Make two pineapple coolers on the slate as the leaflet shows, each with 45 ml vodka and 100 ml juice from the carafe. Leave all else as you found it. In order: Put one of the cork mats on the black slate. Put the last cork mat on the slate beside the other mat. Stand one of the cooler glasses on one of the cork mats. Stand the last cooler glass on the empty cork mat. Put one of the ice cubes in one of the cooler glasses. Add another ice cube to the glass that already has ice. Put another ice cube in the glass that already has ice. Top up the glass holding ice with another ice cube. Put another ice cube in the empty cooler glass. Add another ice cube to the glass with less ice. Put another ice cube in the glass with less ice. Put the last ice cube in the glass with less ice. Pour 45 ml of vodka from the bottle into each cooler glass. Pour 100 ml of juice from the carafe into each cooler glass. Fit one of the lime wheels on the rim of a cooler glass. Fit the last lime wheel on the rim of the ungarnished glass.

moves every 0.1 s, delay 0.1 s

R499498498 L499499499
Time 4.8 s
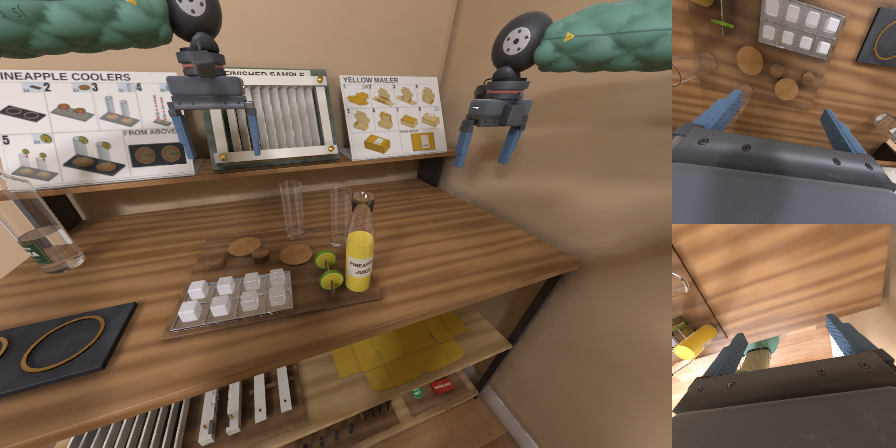C531 R583539378500600500597500523110e667491284 L444530362500600500403500477110e344496289

hold
R500499499
hold
Re498495506 Le501499504
hold
Re498493506 L499499498e500498505
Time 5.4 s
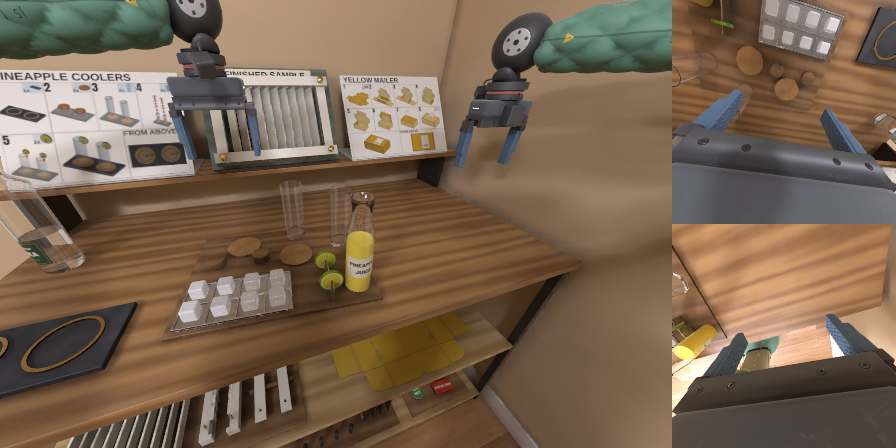C531 R583540379500600500597500523110e667492284 L445531362500600500403500477110e344496289

Re498493506 L499500498e500498505
Re499492506 Le500496505
Re499493507 Le500497505
Re499491507 Le500496505
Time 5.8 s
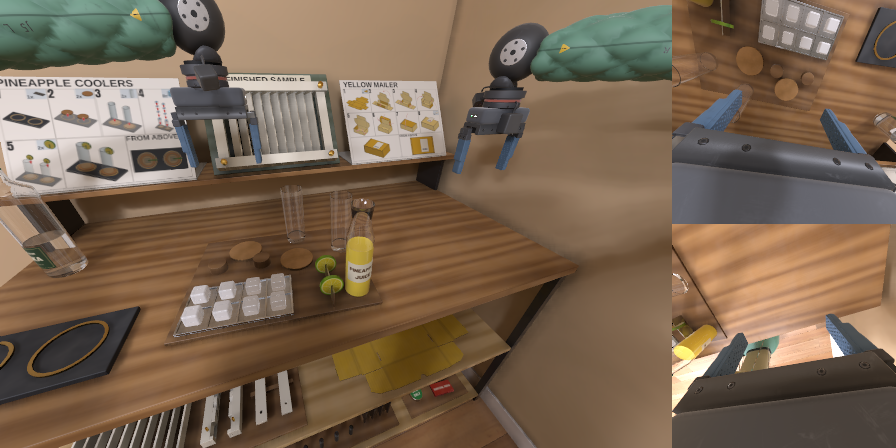C531 R583543379500600500597500523110e668493284 L445534362500600500403500477110e343498289

Re499490507 Le500495505
Re499490507 Le500495505
R499499498e499489507 Le499495506
Re499488507 Le499494506
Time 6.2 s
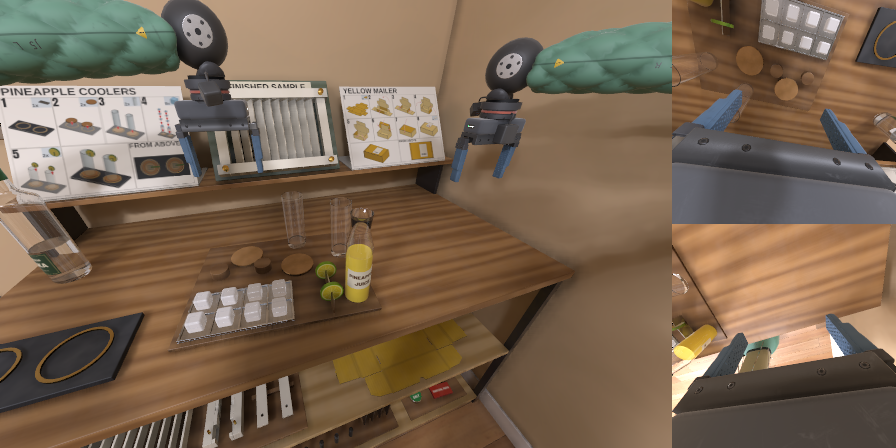C531 R583548379500600500597500523110e669495285 L445539362500600500403500477110e342500289

Re499488508 Le499492506
Re499488508 Le499492506
Re499486508 Le499492506
Re499486508 Le499492506
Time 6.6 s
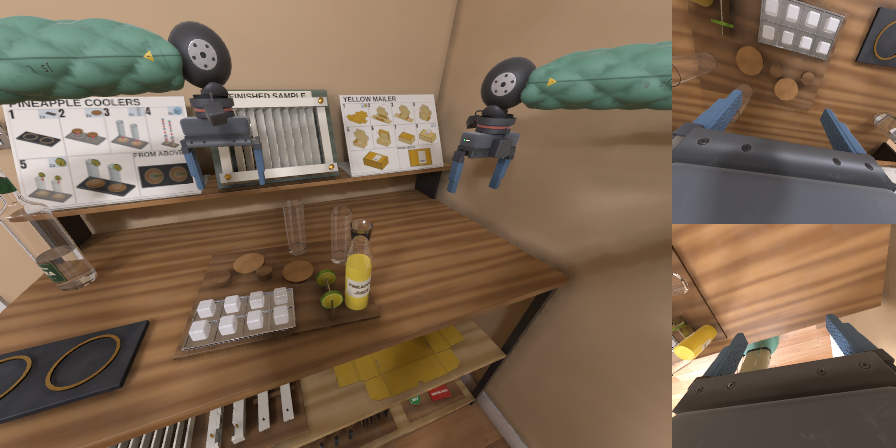C531 R583555378500600500597500523110e670498286 L445546362500600500403500477110e341503290

Re499485508 Le500491506
Re499485508 Le500491506
Re499485509 Le500491507
Re499484509 Le500491507
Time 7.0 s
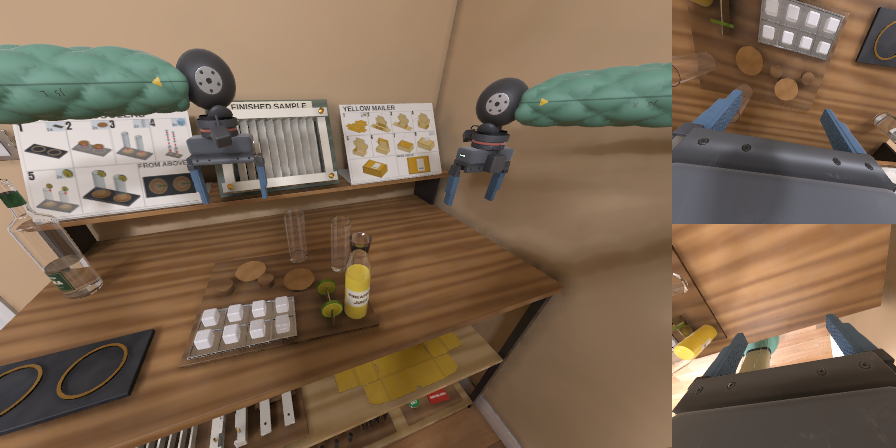C531 R583563378500600500597500523110e671501287 L444554362500600500403500477110e340506291

Re498484509 L499500499e500491507
Re498484509 Le500491507
Re498484509 Le500491507
Re498483510 Le500491507
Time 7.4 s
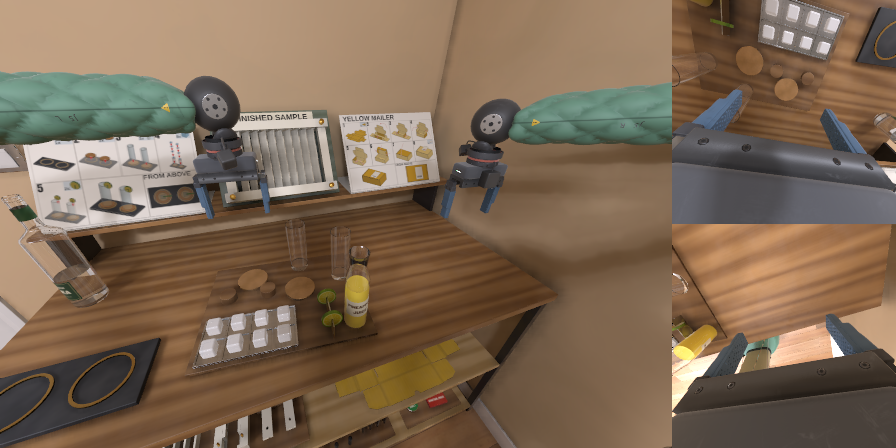C531 R583572378500600500597500523110e672504289 L444563362500600500403500477110e339510292

Re497483510 Le500491507
Re497482510 Le500490507
Re497482510 Le501490507
Re497482510 Le501491507
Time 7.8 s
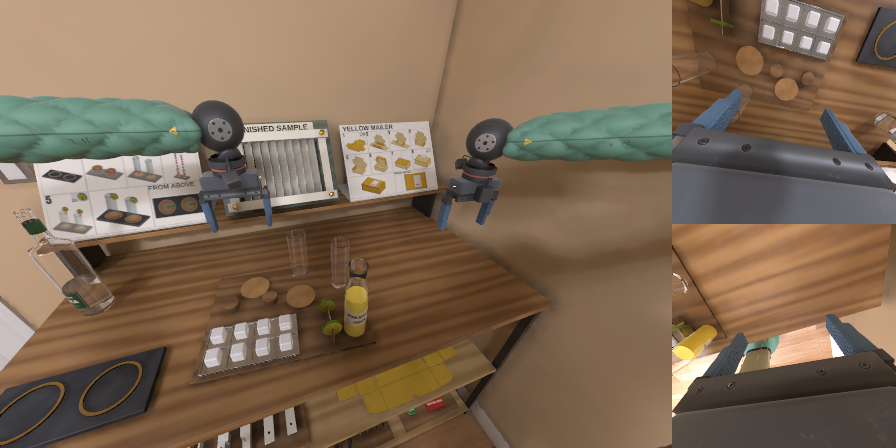C531 R583581378500600500597500523110e672507290 L444573362500600500403500477110e338514293

Re497482511 Le501491507
Re496481511 Le501490507
Re496481511 Le501491507
Re496482511 Le501492507
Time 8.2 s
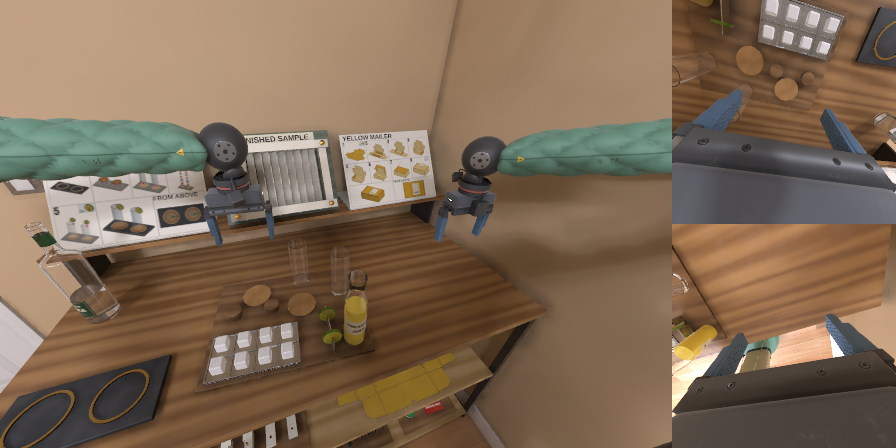C531 R583590378500600500597500522110e673509292 L444581362500600500403500477110e337518295

Re496482511 Le501491507
Re495481512 Le502490507
Re495481512 Le502492507
Re495482512 Le502493507
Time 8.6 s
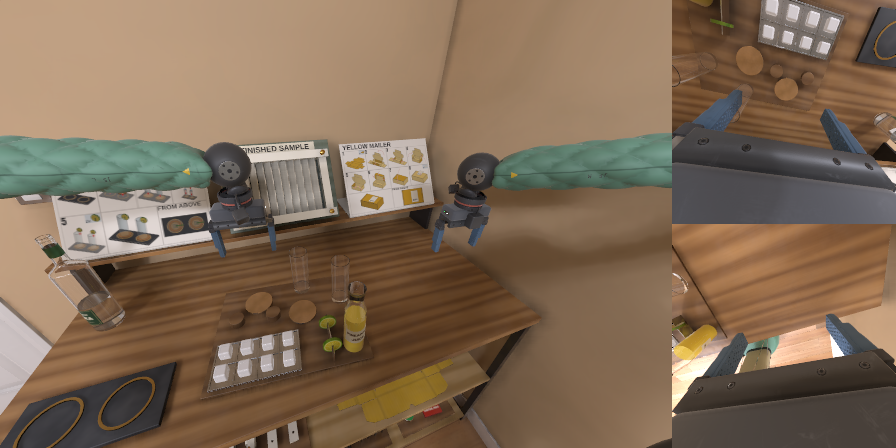C531 R583599378500600500597500523110e673511294 L444590361500600500403500477110e337521296

Re495482512 Le502492507
Re494481513 Le502492507
Re494481513 Le502492507
Re494481513 Le502492507
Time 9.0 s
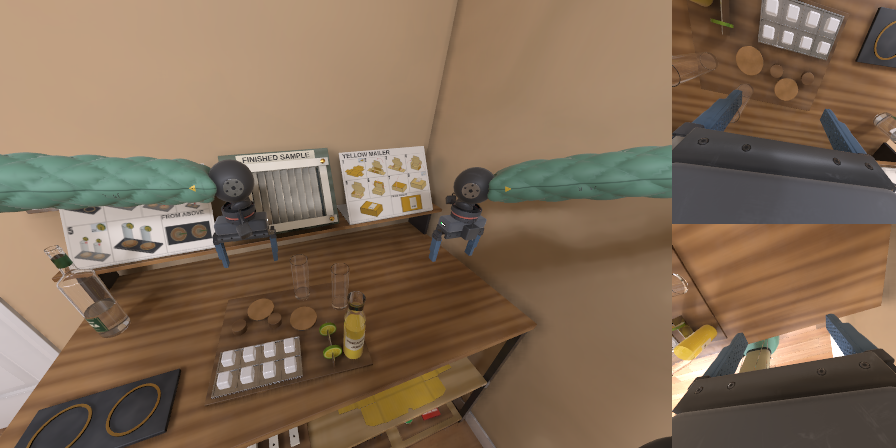C531 R583608378500600500597500523110e672513297 L444599361500600500403500477110e337525297

Re494482514 Le502492507
Re493480514 L500498498e503491508
Re493480514 Le503491507
Re493482514 Le503492507
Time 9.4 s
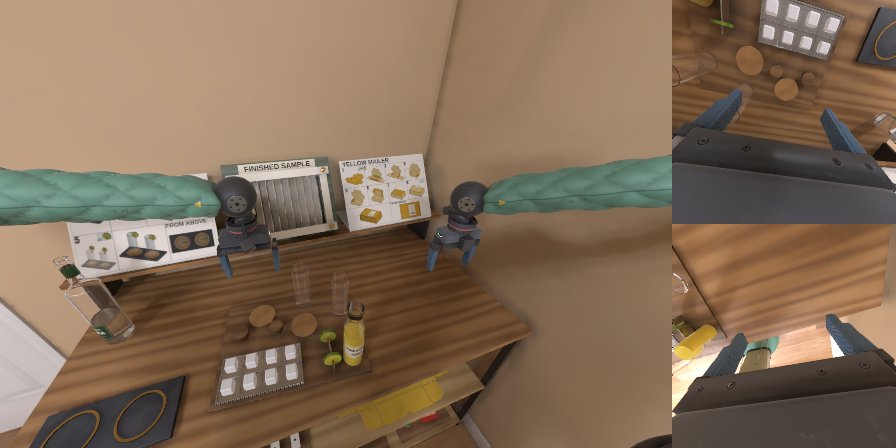C531 R583616378500600500597500523110e672515299 L445607361500600500403500477110e337529299

Re493483514 Le503494507
Re493483514 Le503494507
Re492483515 L499498499e503493507
Re492482515 Le503492507
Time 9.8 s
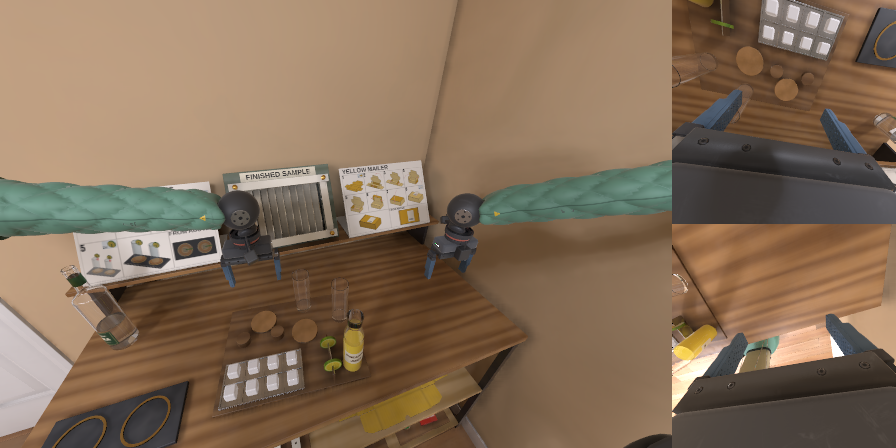C531 R583624378500600500597500523110e671516302 L445615361500600500403500477110e337533300

R500497498e492483515 Le503493507
Re492485514 Le503495507
Re492487514 Le503496506
Re493490513 Le503497506
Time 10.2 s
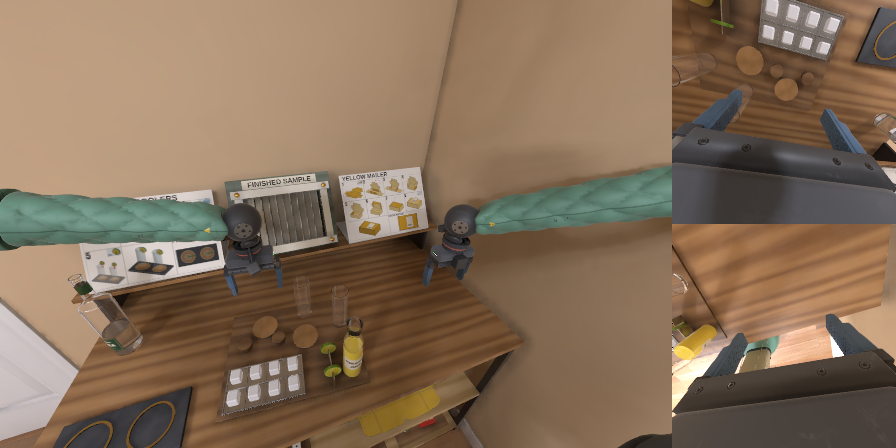C531 R583632377500600500597500523110e669517305 L445623361500600500403500477110e337537301

hold
Re493491512 Le503498505
L499498498
Re492491512 Le503498505
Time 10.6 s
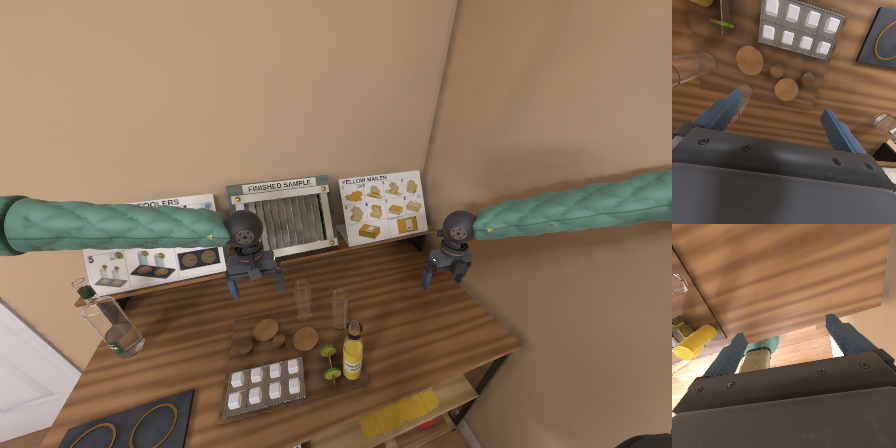C531 R583636377500600500597500523110e669519307 L445627361500600500403500477110e337539302

R499498498 L499499498
hold
Re494495509 Le503501504
hold
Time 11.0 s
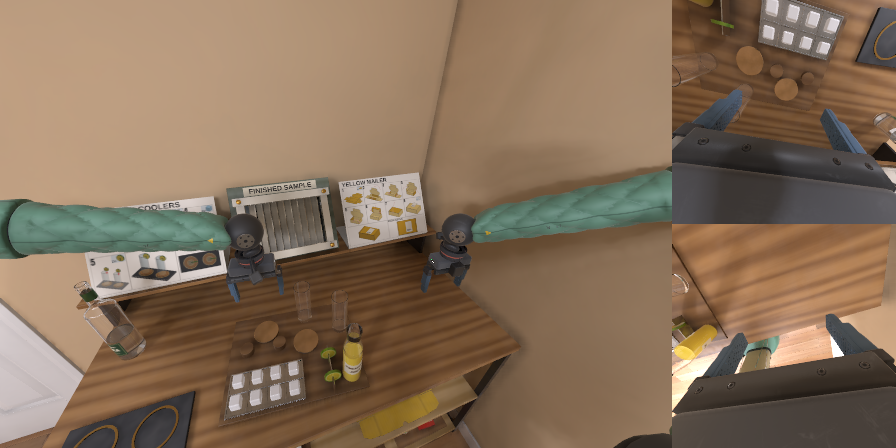C531 R583638377500600500597500523110e668519308 L445629361500600500403500477110e338540302

hold
hold
hold
R500493498
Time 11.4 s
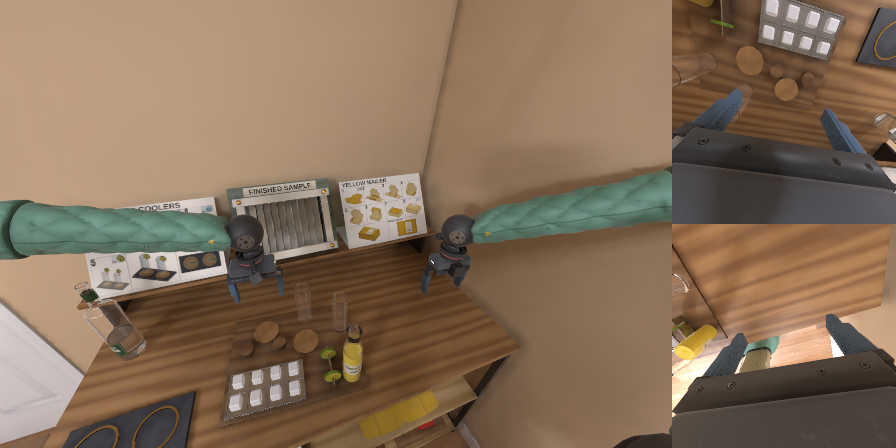C531 R583638377500600500597500523110e668519308 L445630361500600500403500477110e338540302

R500486498
R499476498
R499471498
R500475498
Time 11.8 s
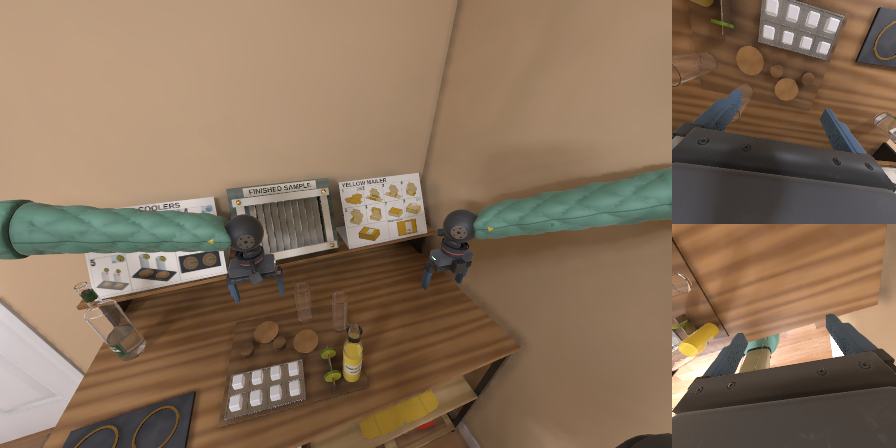C531 R583633377500600500597500523110e669518305 L445630361500600500403500477110e337540302

R500483498
R500491499
hold
hold
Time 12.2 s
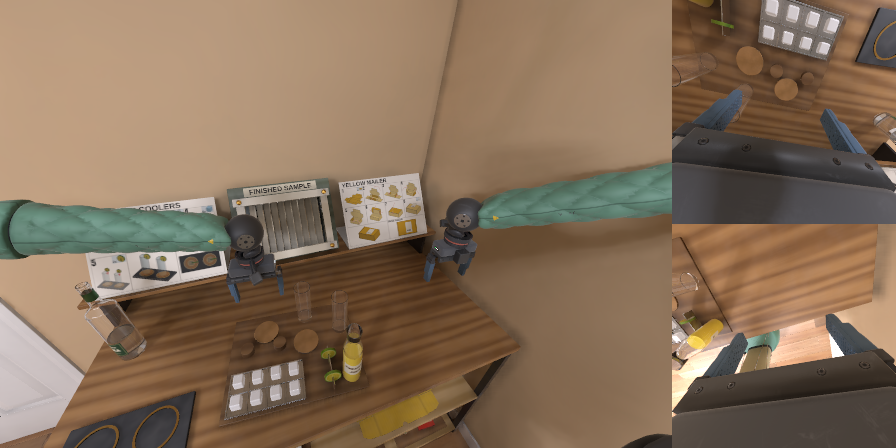C531 R583626378500600500597500523110e670516303 L444630361500600500403500477110e338540303

R499498498
hold
hold
R500497497
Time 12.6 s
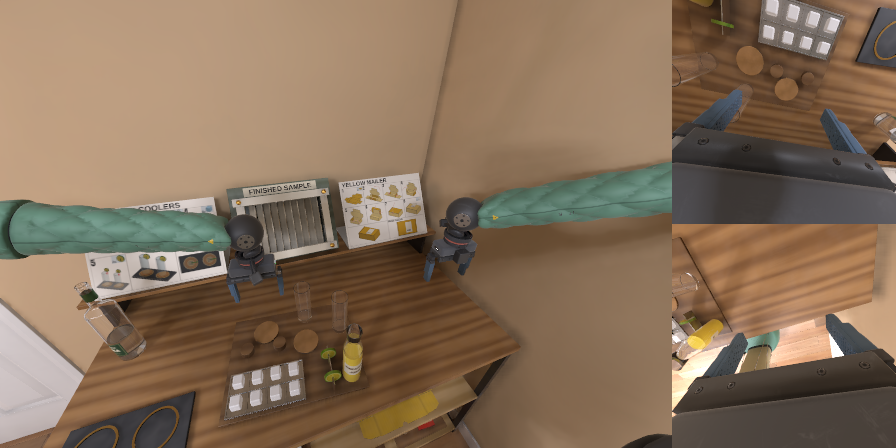C531 R583626377500600500597500523110e670516303 L444630361500600500403500477110e338540302

R499496496
hold
hold
hold
B499502500
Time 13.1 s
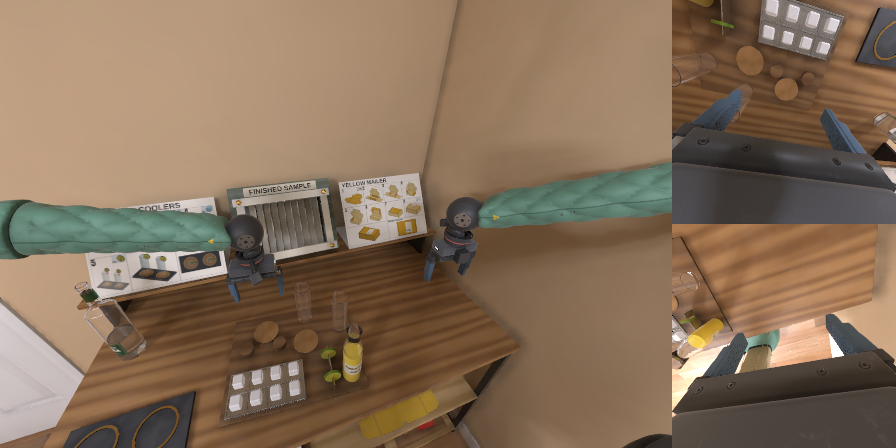C531 R583625377500600500597500523110e670516302 L444630361500600500403500477110e338540302

R500497498 B498508501
B496515503
B494522504
B492530504
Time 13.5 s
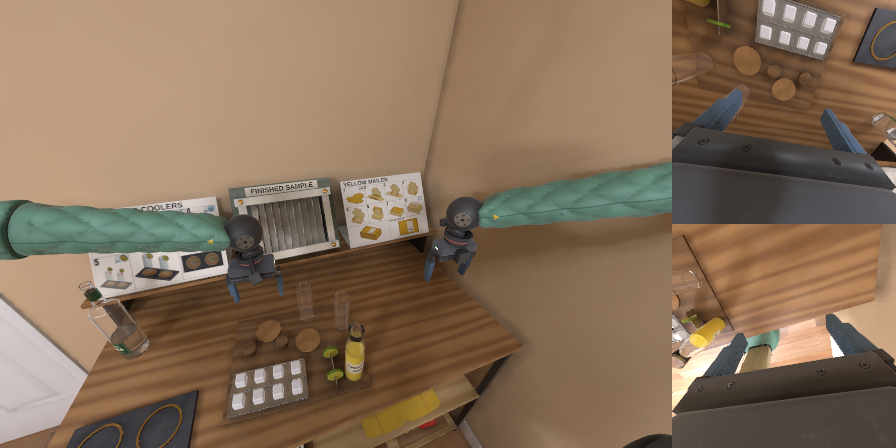C531 R582626376499600500597501523110e669516301 L444630360500600500403499477110e335540301

B490537505
B488542507
B486548508
B485553509
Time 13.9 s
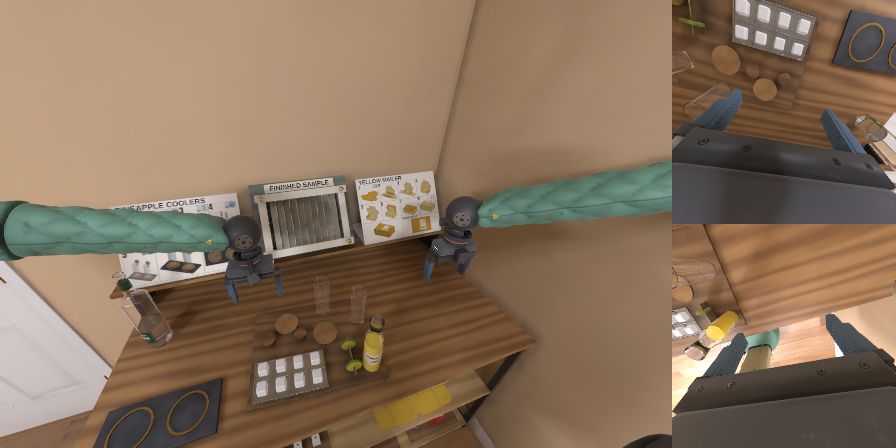C531 R582625376500600500597500523110e669515302 L443630360500600500403500477110e336540301

B484556509
B483560510
B482564511
B482566511
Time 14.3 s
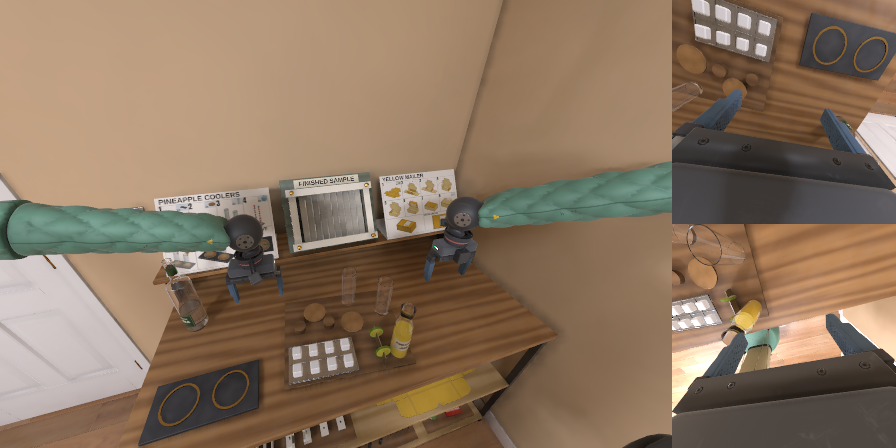C531 R582625377500600500597500523110e670516302 L444630360500600500403500477110e337540302

B482566510
B481567511
B481565511
B481566511
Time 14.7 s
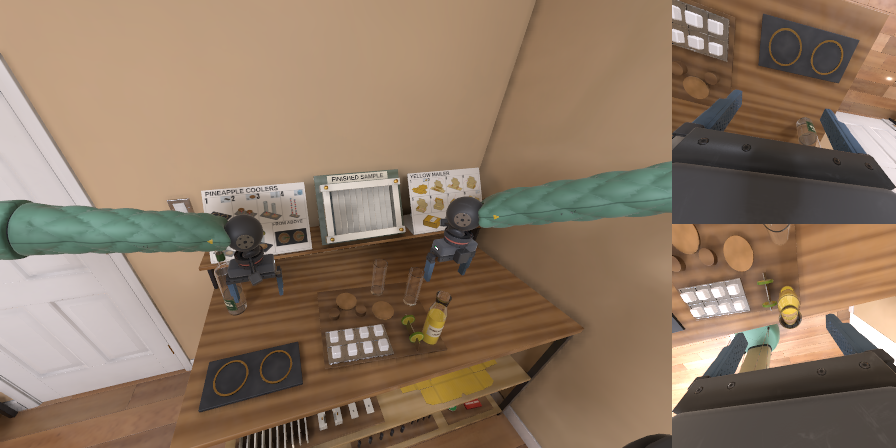C531 R583625377500600500597500523110e671516302 L445630361500600500403500477110e338540302

B483563510
B484560510
B484556509
B485550508
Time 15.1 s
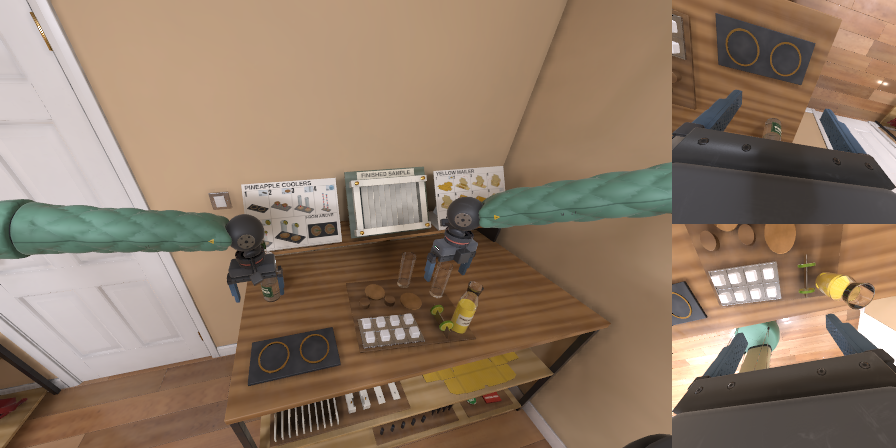C531 R583625377500600500597500523110e671516302 L445630361500600500403500477110e338540303

B487546508
B489541507
B491534505
B492528504
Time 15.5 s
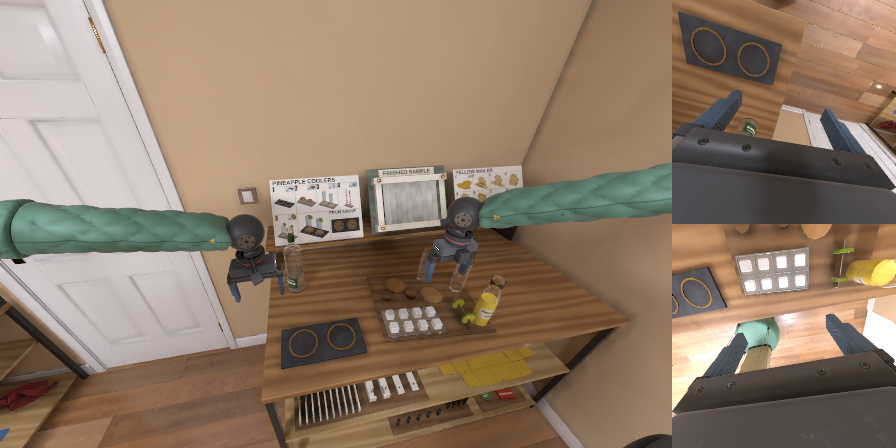C531 R583625377500600500597500523110e672516303 L445630361500600500403500477110e339540303

B494521503
B496514502
hold
hold
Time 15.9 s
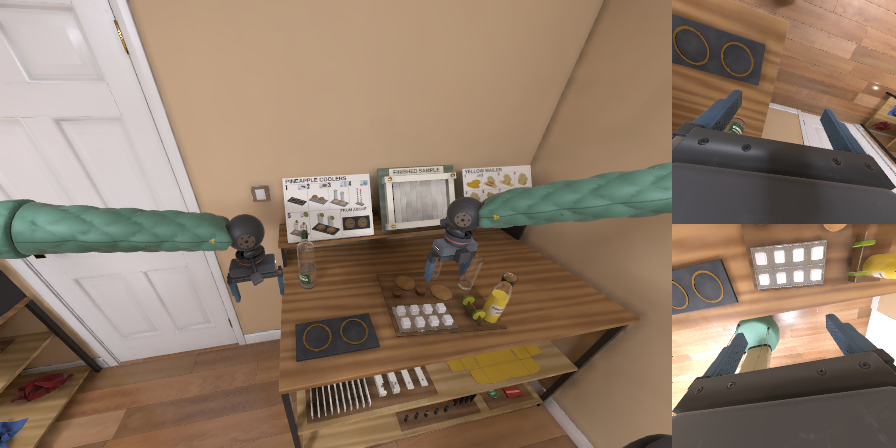C531 R583625377500600500597500523110e672516303 L445630361500600500403500477110e339540303

hold
L504500496499498499460
L506502492497496497460
L510504487494492495460
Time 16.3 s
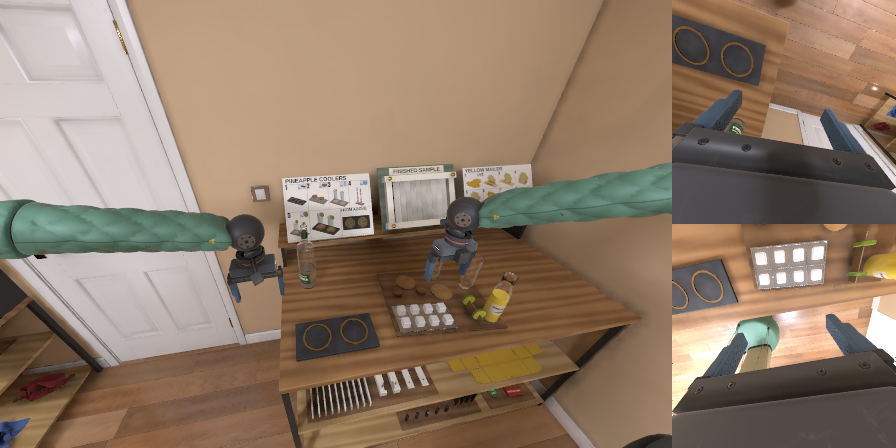C531 R583626377500600500597500523110e670516302 L445630360500600499403500476110e337540302

L515506484492489493460
L519508483491487492460
L523509482491486491460
L524508482491486491460
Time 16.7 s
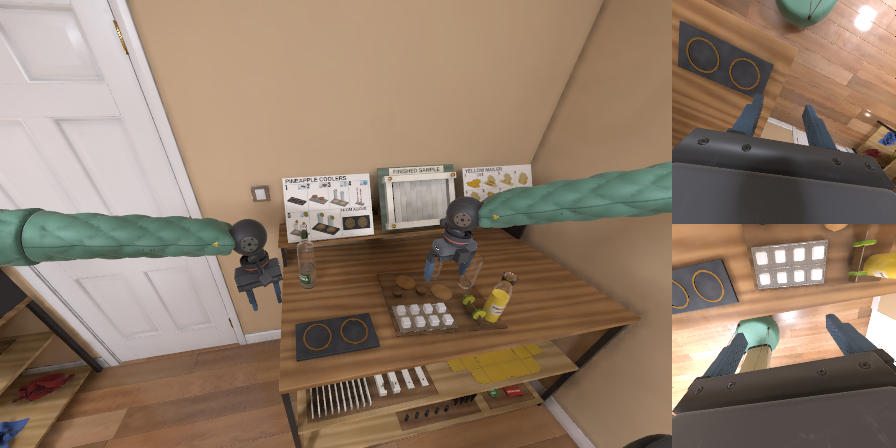C531 R583625377500600500597500523110e671516302 L452633355511599489408506461044e338546304

L523508483490487491474e501518504
R499498498 L522508482490486491500
L522508482490486491500
L521507483491486491500
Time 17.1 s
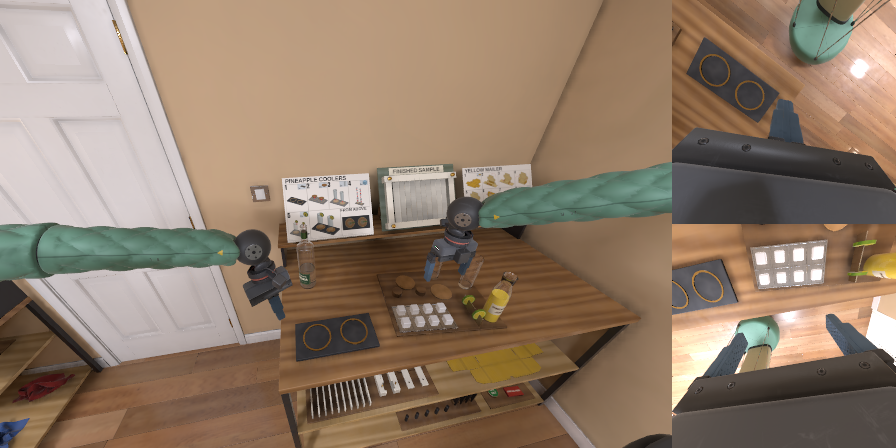C531 R583625377500600500597500523110e670516302 L463637347527594479420510441000e338553305

L522507482490486491500
L523507482490486491500
L523507484491486491500e501523500
L522507484491486491500e501523499
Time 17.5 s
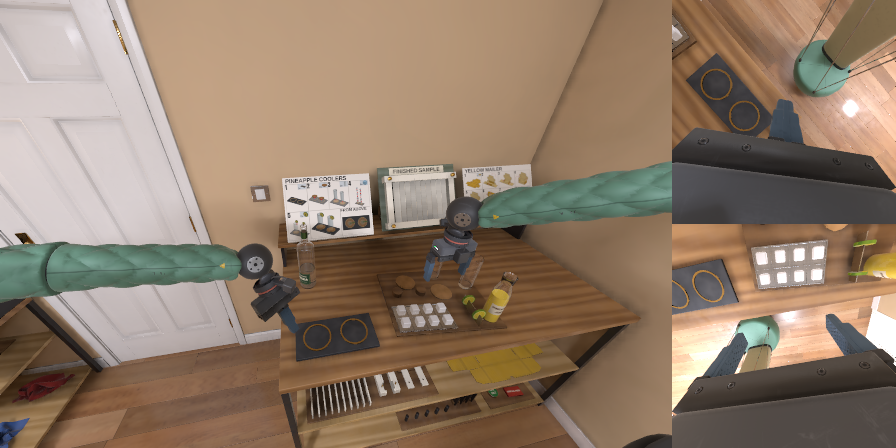C531 R582625377500600500597500523110e670516302 L473641340544586473435509424000e337563304

L522507484490486490500e500526497
L523507484490486490500e500526497
L522507484491486491500
L522507484491486491500
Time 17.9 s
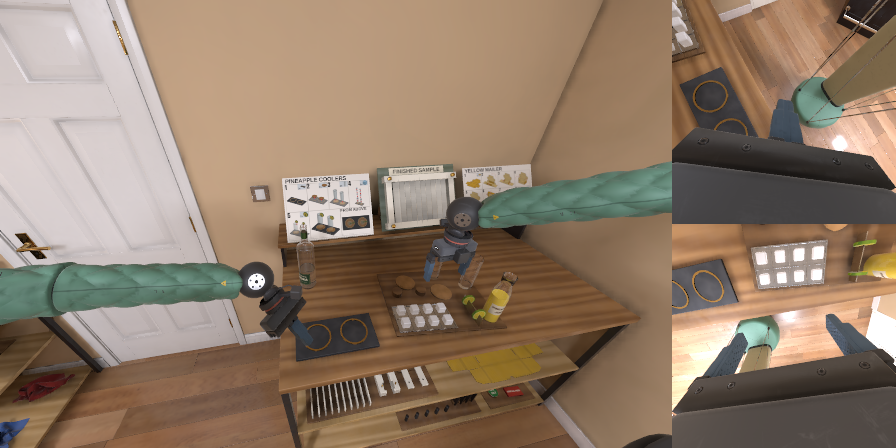C531 R582625377500600500597500523110e670516302 L483644334561574472454505411000e336572302

L522506485491487491500
L522507484490486491500
L522507484490486491500
L522507485490486491500
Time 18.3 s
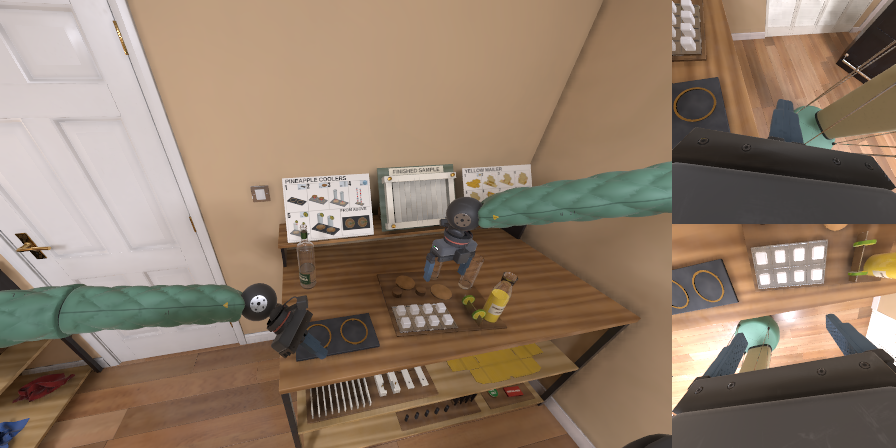C531 R582625377500600500597500523110e670516302 L493648328575562476473496404000e337582301

L521506486491486491500e505523498
L521506485491486491500e505521499
L521507485491486491500e507521500
L521506486491486491500e509516504
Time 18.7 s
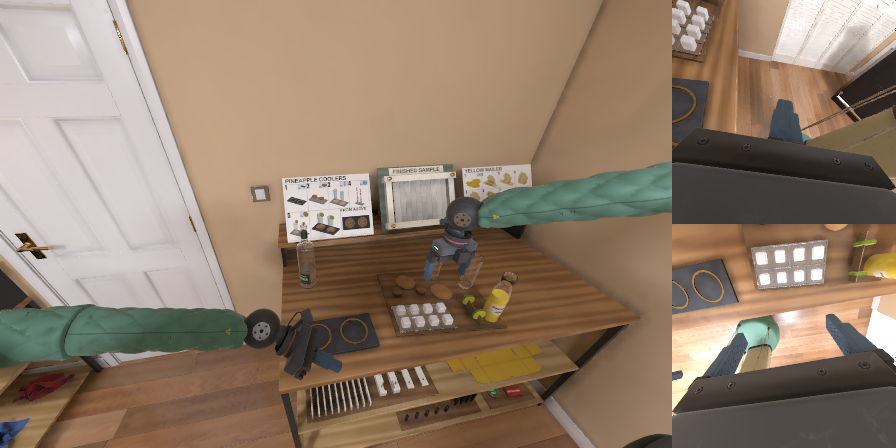C531 R582625377500600500597500523110e670516302 L503651322587548485493483402000e338590300

L519506487491487492500
L513504491494491494500
L509501494497495496500
L504500495498497498500
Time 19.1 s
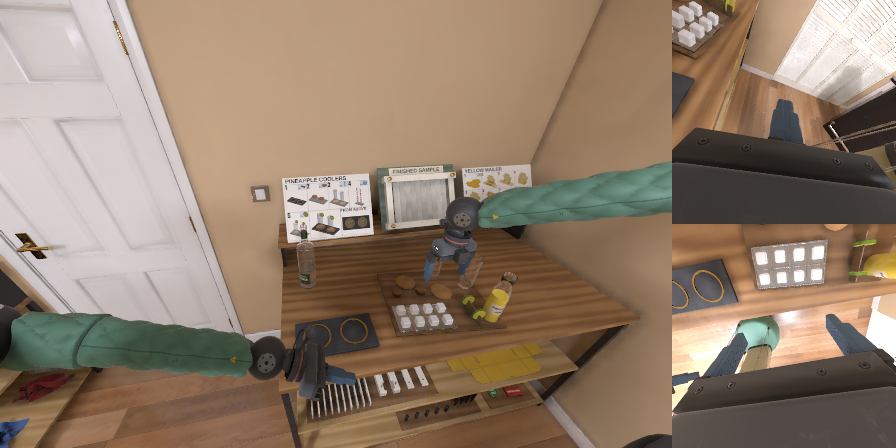C531 R582625377500600500597500523110e670516303 L511654318593536496508471405000e342592304

hold
hold
hold
hold
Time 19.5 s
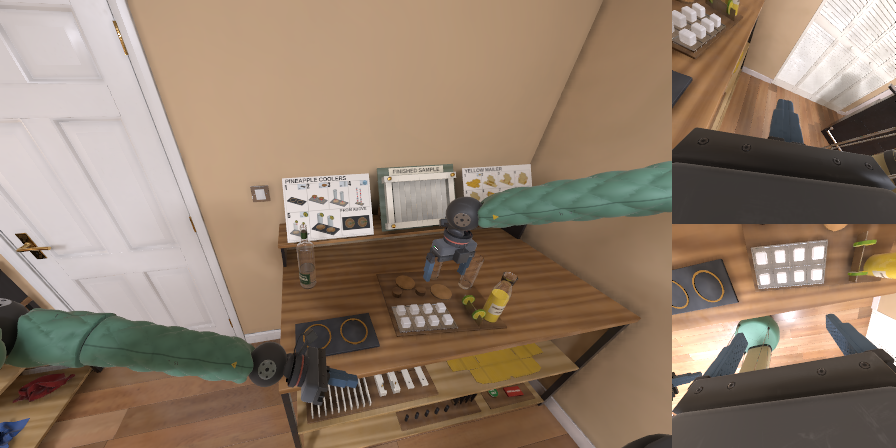C531 R582625377500600500597500523110e670516303 L512655317594535498510469405000e343591305

R500498498500501501500 L501498498
R499498498500503502500
R498499497499504503500e497498505
R496499496499506504500
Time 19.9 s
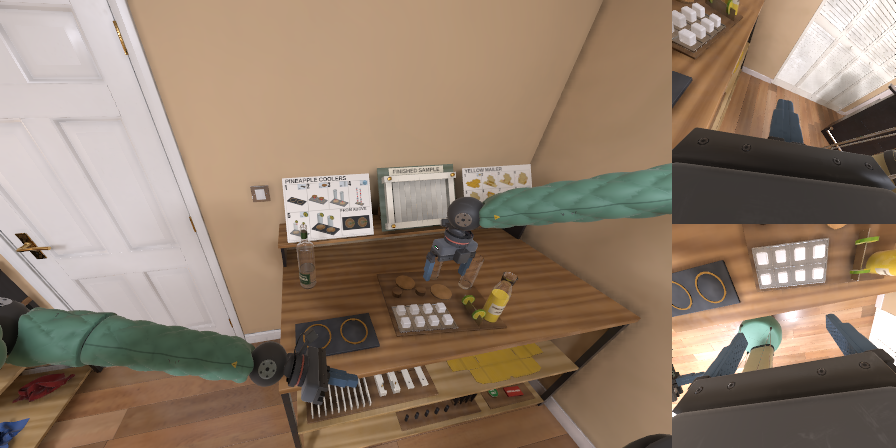C531 R582625377498600499598502520110e671517302 L512655317594535498509469405000e343591305

R495498496499508506500e498499502
R494498495498510508500e500501500
R493497496497512509500e501504500
R493497496497513510500e502504498
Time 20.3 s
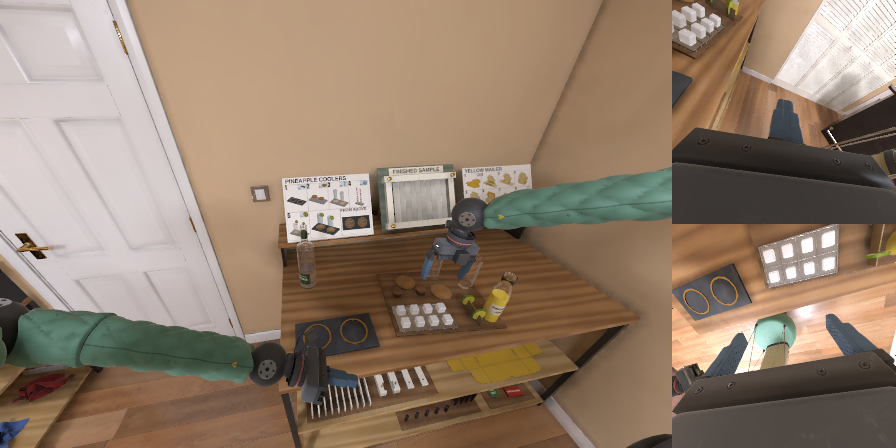C531 R580626376488599497599513507110e672518300 L512655317594535498509469405000e343591305

R491497497497515511500e503504497
R490495497496517512500e504505496
R489494498495519514500e504507496
R488493500494520515500e505510496
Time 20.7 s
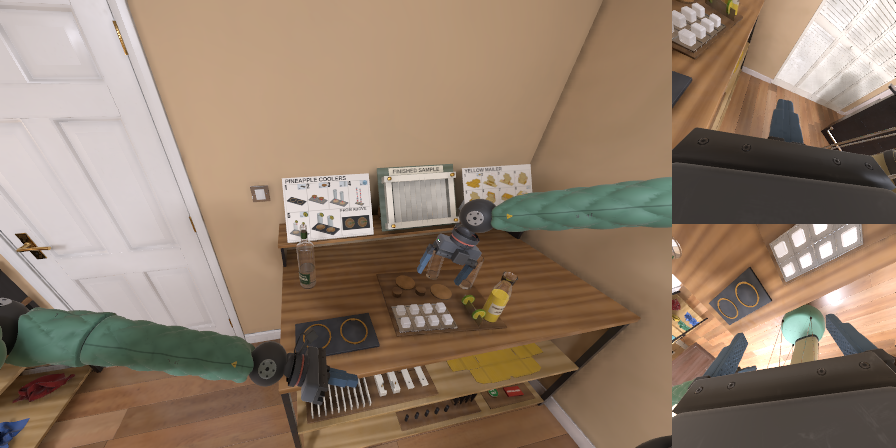C531 R576624375470595497594529482110e675520296 L512655317594535498509469405000e343591305

R488492502493522516500e506510494
R488491504492524518500e507513493
R488488507492525518500e507516493
R489487509491526519500e507517493
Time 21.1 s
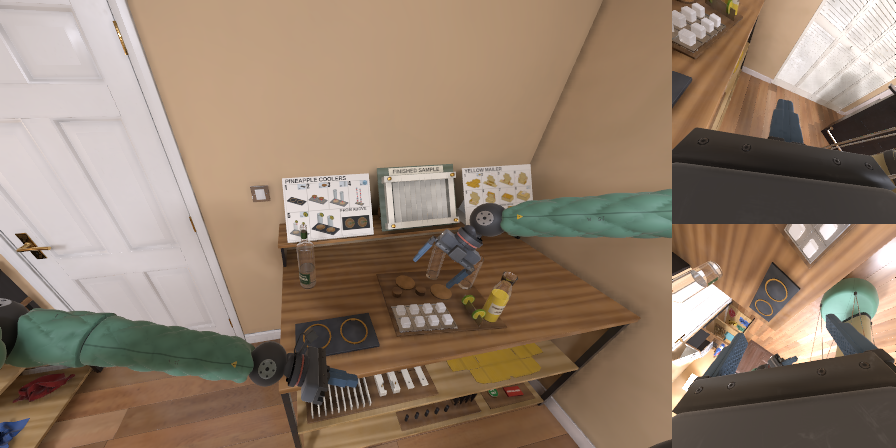C531 R571622377446584501572546448110e679525290 L512655317594535498509469405000e343591305

R490486512489528521500e508520492
R493485515487528521500e508523493
R495485517486528522500e507527495
R497485520485530523500e508529493
